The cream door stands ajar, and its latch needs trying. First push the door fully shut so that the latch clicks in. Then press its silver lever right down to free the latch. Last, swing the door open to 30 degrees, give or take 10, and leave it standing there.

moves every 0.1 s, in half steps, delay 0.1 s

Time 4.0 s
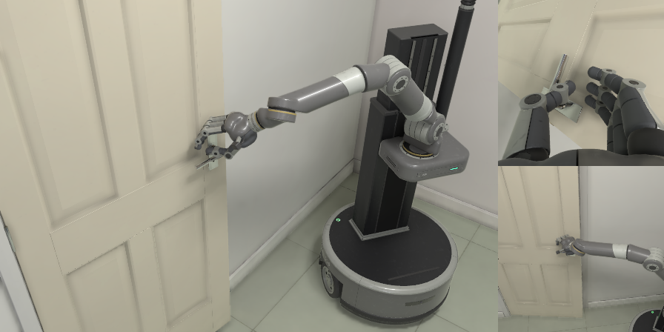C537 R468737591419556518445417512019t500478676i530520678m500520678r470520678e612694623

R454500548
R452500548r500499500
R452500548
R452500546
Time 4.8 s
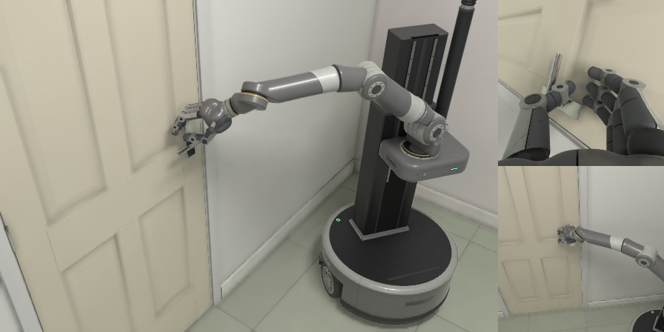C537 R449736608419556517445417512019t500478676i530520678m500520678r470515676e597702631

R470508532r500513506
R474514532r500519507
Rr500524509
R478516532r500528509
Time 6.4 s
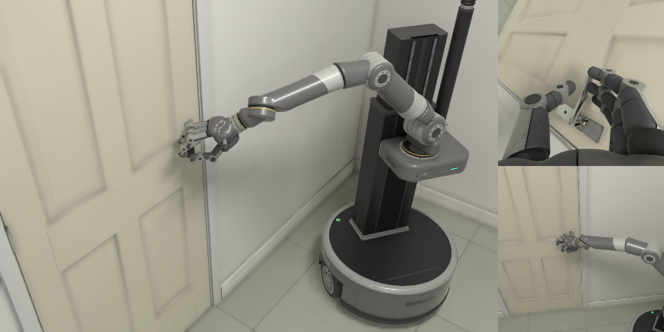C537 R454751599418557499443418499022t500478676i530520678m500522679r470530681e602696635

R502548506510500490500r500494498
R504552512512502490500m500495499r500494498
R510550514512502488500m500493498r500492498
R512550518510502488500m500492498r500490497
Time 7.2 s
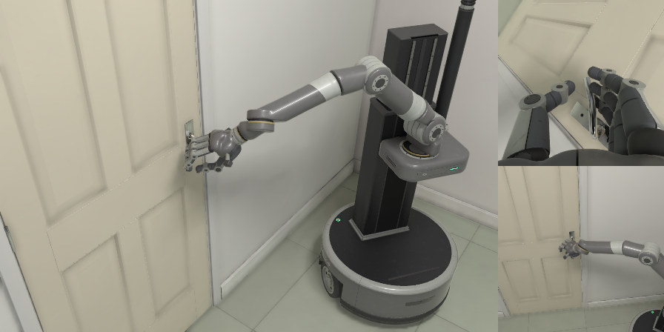C537 R457765603423564506436424487025t500477676i530520678m500525679r470528680e600699633

Rm500486497r500481495
Rm500483496r500478494
Rm500482496r500477493
Rm500481495r500475492
R510524516m500479495r500474491
R516524510m500478494r500472490
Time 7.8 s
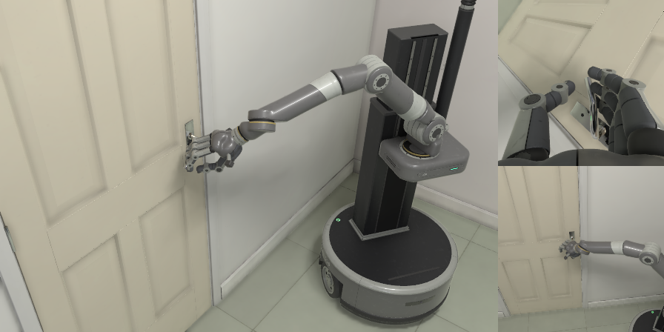C537 R458766603423564505436424486027t500477676i530520678m500527679r470529680e601698634

R526524500498510496500m500477494r500471490
R536524490m500476493r500470489
R544520478498512494500m500475493r500469488
R548516468498514494500m500475492r500469487
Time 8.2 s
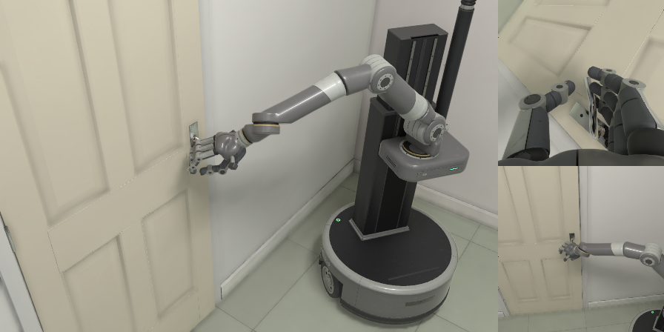C537 R462765598423564506436424487025t500477676i530520678m500526679r470527680e603697631

R548508456496514496500m500475492r500469487
R550502444494514498500r500471487e524498466
R554496434494514498500r500474488e526500464
R556490426494512500500e528502458
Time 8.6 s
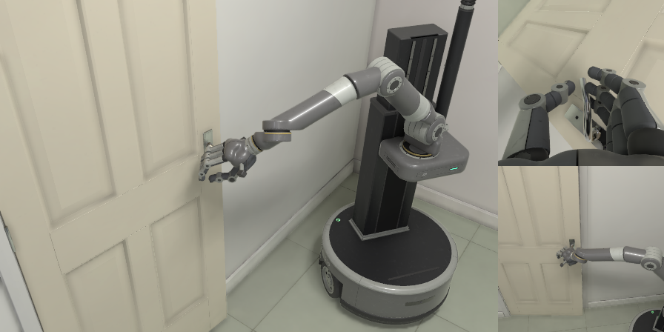C537 R470764588424564508435424492016t500477676i530520678m500517677r470516677e608696625

R556488422496512502500m500487494r500483491e530506456
R556484420496512504500m500492496r500488494
R554484418494512504500m500495497r500493496
R552484418496510504500m500497498r500496498
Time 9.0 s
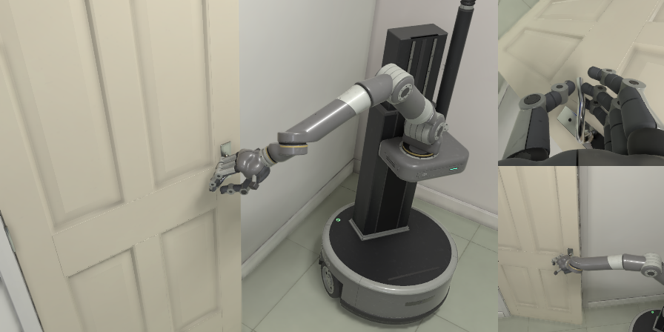C537 R481761568423563511437423499010t500477676i530520678m500511675r470506673e614697616

R550484416496510504500m500497499r500499499
R548486416496510504500m500497499r500501500
R542488420496510502500m500496499r500502500
R536490428498508502500m500495498r500503500
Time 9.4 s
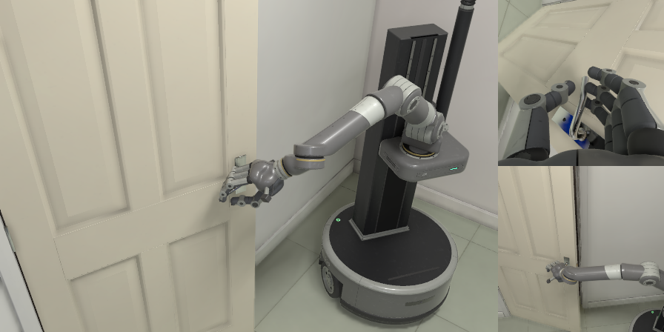C537 R490757549422561513439421506018t500477676i530520678m500518678r470510675e618702606

R530494442498506502500m500495498r500504500
R524498452500506502500r500505501
R516500464r500505501
R512502474500504500500r500505501
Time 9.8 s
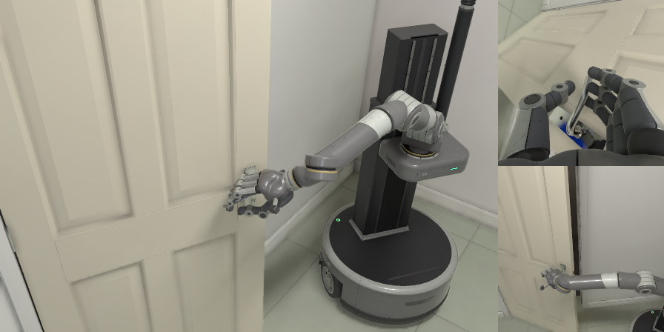C537 R495755537421560516441420508022t500477676i530520678m500522678r470515676e618711598

R508494486498502502500m500491497r500505501
R506486494496502504500r500504502
R504478500
R504476500498500502500r500501501
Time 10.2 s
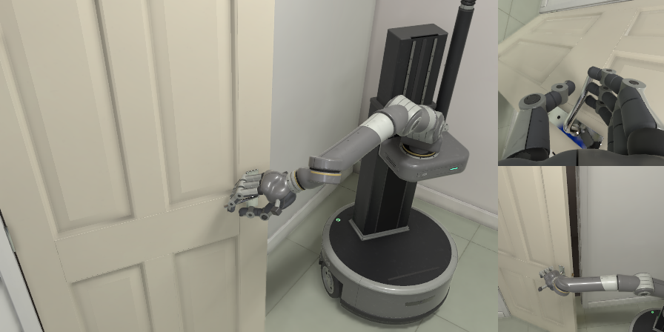C537 R496752534420558516443418510021t500477676i530520678m500522678r470520677e618714596

R504484500m500491497
R504492500
Rm500497499
Rm500499500
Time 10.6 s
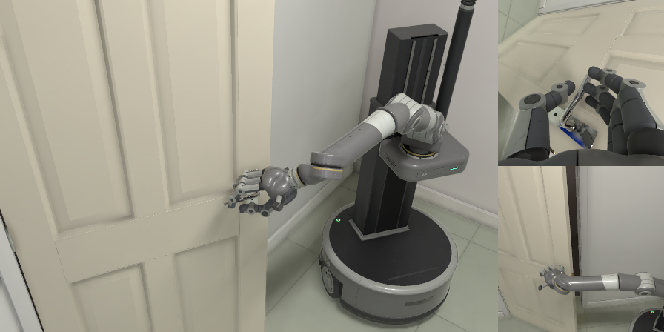C537 R496749534420557515444418511014t500477676i530520678m500514676r470521678e619713596

Rt500499500i500501500m500502501r500501500
R506494496t500491500i500510500m500513501r500509500
R514486492t500482500i500518500m500522502r500517500
R530472484t500475500i500522500m500523502r500522500
R548460478t500472500i500525500m500526502r500525500
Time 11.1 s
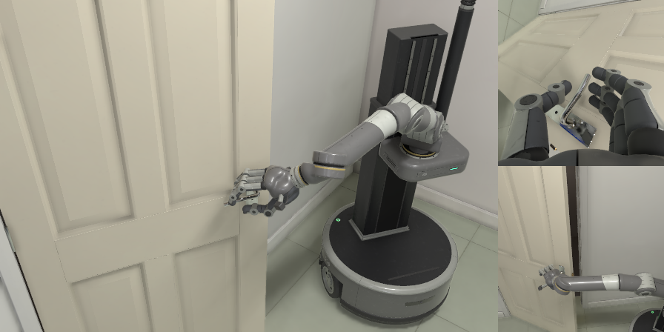C537 R498747533420558515443418511038t500467676i530531678m500528677r470531678e620712596

R566456474t500471500i500529500m500530501r500529500
R578456476t500473500i500530500m500533500r500530500
R580462482t500472500i500530500m500532499r500530500e546464506
R576472488t500469499i500523500m500530498r500523500e544464510
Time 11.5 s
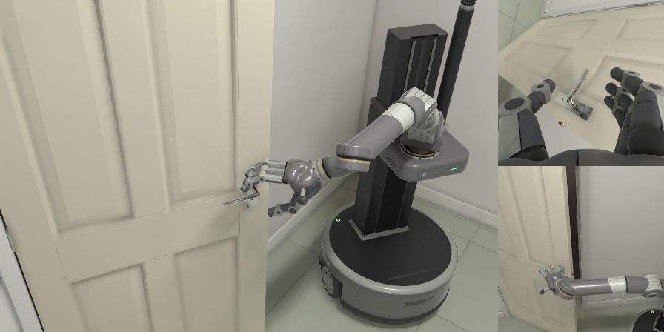C537 R514737528419557515444418511104t500436677i530565679m500563679r470565679e628707595

R558484494t500477500i500520500m500522499r500519500e536472508
R542492498t500487500i500512499r500512499e526480506
R522496500i500507499m500505500r500507499
R508498502t500496499
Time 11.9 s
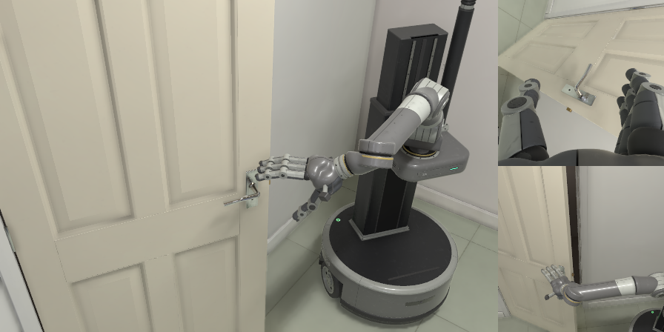C537 R525734527419557515444418511152t500411677i530589679m500590678r470589678e636700598

hold
hold
hold
hold
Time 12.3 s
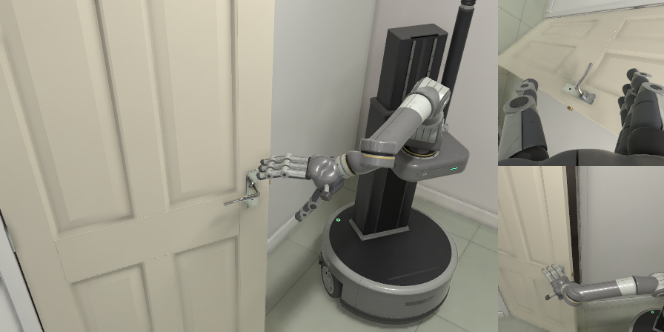C537 R526734527420558515444418511152t500407676i530590678m500591678r470590678e637700598

hold
hold
hold
hold
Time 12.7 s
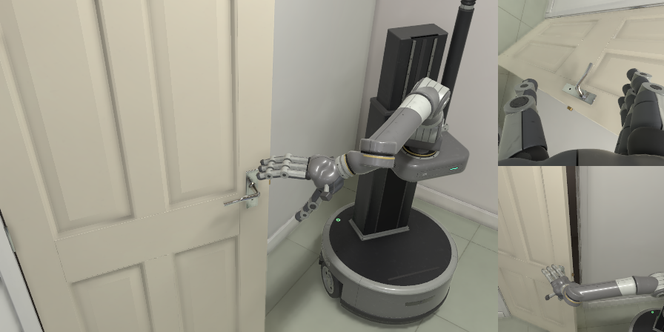C537 R526734527420558515443418511152t500407676i530590678m500591678r470590678e637700598

hold
hold
hold
hold
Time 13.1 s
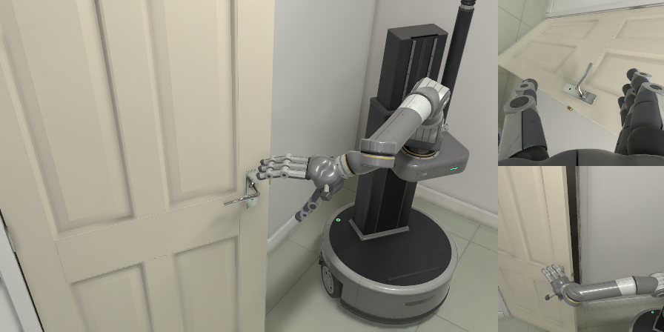C537 R526734527420558515443418511152t500407676i530590678m500591678r470590678e637700598

done
